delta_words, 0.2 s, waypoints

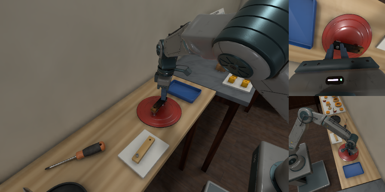R 81 444 547, 0 100 0, -28 0 -96, 21. Base. Camera 507, -1 63 78, 100 2 0

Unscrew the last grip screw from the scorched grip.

R right 0 cw 31 B500500500
